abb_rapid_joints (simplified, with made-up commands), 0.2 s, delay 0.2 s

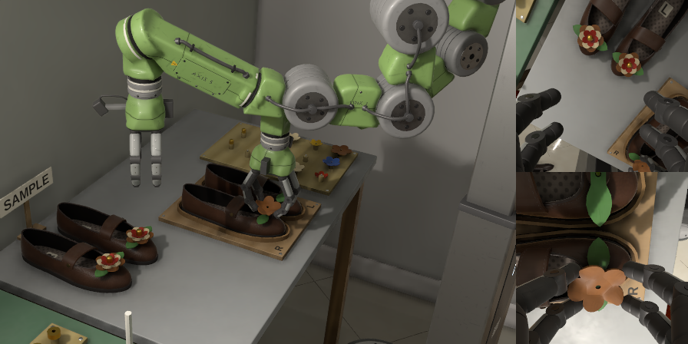R joints -61 11 31 62 132 132 2, 314 219 73, 0 0 -100, -98 -19 0, 39, tips 18 -27 146, 18 27 146, -18 26 146, -18 -27 146. L joints 39 -5 86 36 112 157 -155, 430 480 240, 0 0 -100, 67 -75 0, 77, tips 18 47 147, 18 -47 147, -18 -47 147, -18 47 147. Torso joints 772. Base. Camera -336 1298 883, 46 -73 -50, -82 -56 6
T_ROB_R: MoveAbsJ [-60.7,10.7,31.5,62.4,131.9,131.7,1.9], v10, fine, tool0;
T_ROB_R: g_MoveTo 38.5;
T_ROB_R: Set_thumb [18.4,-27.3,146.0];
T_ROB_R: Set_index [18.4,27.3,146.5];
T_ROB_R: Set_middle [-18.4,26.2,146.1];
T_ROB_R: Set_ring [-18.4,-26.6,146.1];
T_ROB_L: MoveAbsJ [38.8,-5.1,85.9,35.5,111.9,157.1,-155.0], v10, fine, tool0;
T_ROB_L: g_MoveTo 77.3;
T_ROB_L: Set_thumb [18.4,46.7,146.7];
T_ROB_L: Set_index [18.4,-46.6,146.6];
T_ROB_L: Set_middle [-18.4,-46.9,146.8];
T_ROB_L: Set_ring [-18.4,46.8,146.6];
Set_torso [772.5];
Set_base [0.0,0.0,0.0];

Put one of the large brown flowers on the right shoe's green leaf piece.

T_ROB_R: MoveAbsJ [-58.9,7.2,31.0,67.9,137.7,127.8,3.4], v150, fine, tool0;
T_ROB_R: g_MoveTo 23.8;
T_ROB_R: Set_thumb [18.4,-26.2,146.5];
T_ROB_R: Set_index [18.4,23.6,145.6];
T_ROB_R: Set_middle [-18.4,24.7,145.5];
T_ROB_R: Set_ring [-18.4,-24.6,145.6];
T_ROB_L: MoveAbsJ [38.8,-5.2,86.0,35.5,111.9,157.1,-155.0], v10, fine, tool0;
T_ROB_L: g_MoveTo 77.9;
T_ROB_L: Set_thumb [18.4,47.4,146.7];
T_ROB_L: Set_index [18.4,-46.8,146.5];
T_ROB_L: Set_middle [-18.4,-47.4,146.7];
T_ROB_L: Set_ring [-18.4,46.5,146.6];
Set_base [-0.1,-0.1,0.0];
